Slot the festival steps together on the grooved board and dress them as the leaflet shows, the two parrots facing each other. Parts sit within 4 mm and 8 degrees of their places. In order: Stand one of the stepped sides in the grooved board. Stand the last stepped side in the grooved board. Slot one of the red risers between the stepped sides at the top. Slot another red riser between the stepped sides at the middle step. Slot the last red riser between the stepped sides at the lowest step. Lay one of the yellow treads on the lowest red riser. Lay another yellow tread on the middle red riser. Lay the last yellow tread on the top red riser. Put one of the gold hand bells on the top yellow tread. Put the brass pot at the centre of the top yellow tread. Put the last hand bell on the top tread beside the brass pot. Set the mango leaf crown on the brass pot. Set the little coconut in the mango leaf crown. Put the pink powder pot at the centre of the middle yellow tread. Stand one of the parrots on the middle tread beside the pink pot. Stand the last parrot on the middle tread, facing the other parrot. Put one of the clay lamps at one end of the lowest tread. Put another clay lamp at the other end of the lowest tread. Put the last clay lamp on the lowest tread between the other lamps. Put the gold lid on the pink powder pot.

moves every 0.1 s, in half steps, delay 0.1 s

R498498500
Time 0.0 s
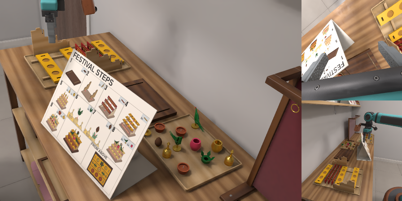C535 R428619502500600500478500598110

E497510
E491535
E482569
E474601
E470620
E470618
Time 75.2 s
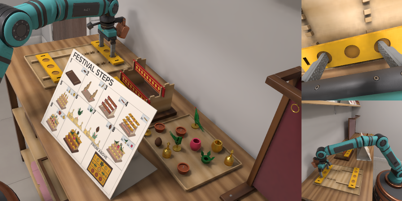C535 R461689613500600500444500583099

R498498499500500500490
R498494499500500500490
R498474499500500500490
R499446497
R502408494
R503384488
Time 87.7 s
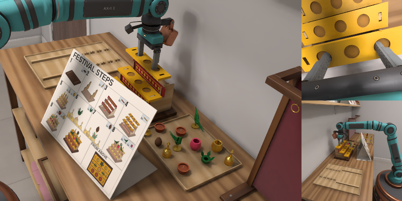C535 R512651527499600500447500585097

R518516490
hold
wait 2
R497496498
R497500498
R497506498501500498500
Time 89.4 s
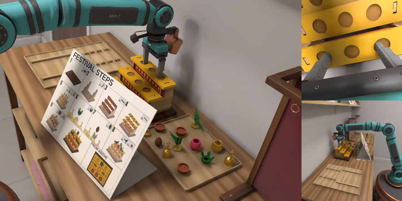C535 R516659525500600500447500585097

R498496499
hold
hold
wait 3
R498498496500500500511
hold
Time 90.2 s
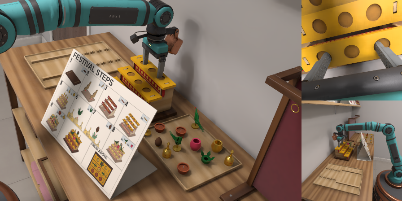C535 R516659525500600500447500585097

hold
hold
R499490497
R499468497
R502446489
R506436461500506500500
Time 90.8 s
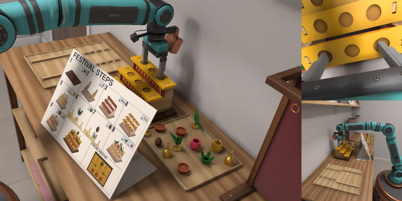C535 R516655525500600500447500585108

R512446425500514500500
R519472394500520500500
R522498379500522500500
R525516375500524500500
R525522374498524499500
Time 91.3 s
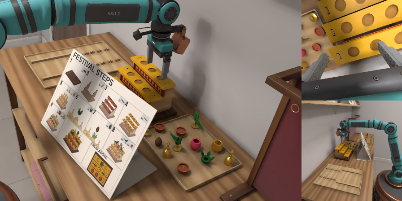C535 R519650507500600500457500590108

R523520372498524499500
R522518371498522499500
R524520372500524500500
R525520373500524500500
R524520374500524500500
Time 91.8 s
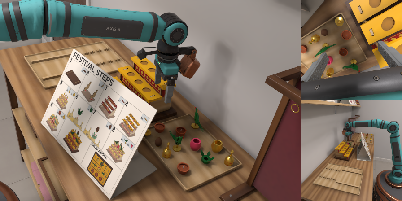C535 R525655479500600500474500597108

R523522372498522500500
R524526374498522500500
R523534382498522500500
R518554404498518500500
R511570429498514500500
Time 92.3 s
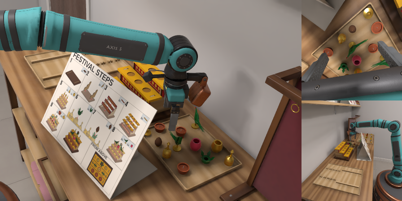C535 R530661452500600500491500600108

R505570460
R503554482
R500528496
hold
hold
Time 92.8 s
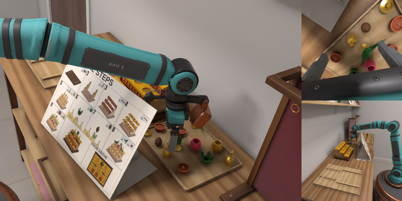C535 R532673445499600499496501600108

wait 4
R498498502
hold
hold
hold
R498498500500500500460
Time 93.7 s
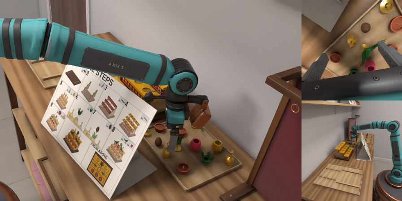C535 R532674445500600499496501600108

R498498500500500500460
R498496500500500500460
R498496500500500500460
hold
hold
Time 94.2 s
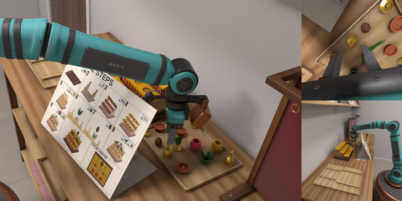C535 R532673445499600499496501600042

R498504500
R498524498
R498550498502500498500
R498572498
R498578500
R498566500
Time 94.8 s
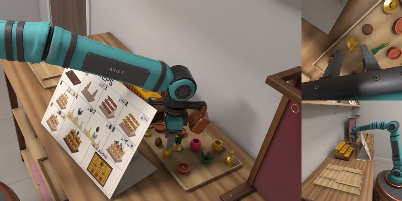C535 R532681445500600500496500600042

R498548500
R498526500
hold
hold
hold
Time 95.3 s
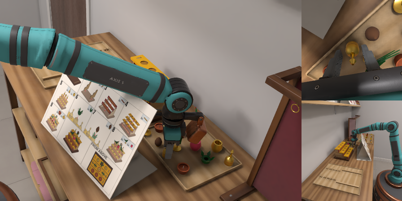C535 R532689445501600500496500600042

R496492502
R496470502
R496442502
R496422502500500502500
R496424502
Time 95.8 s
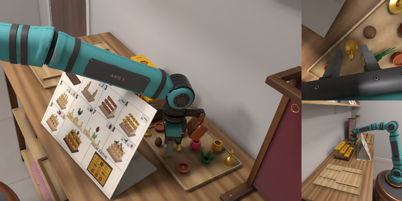C535 R532684445500600500496500600042

R496446502498500502500
R498472502498500502500
hold
hold
hold
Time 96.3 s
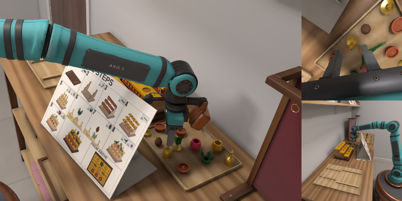C535 R531675445499600499496501600042

R500518498502500498500
R500542498
R500564498
R500570500
R500560500
R498546500
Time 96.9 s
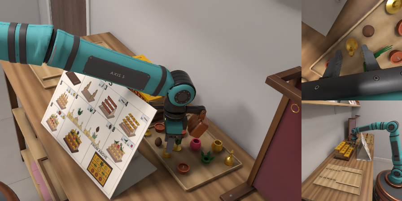C535 R532685445499600500496500600042

R498524500
R496516500
hold
hold
hold
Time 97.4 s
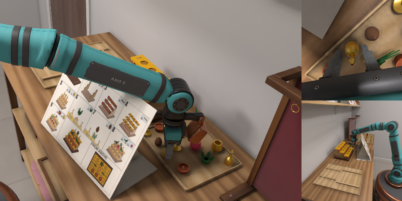C535 R532690445500600500496500600042

R496490502
R496466502
R496440502
R496420500
R494426500
R496446500500502500500
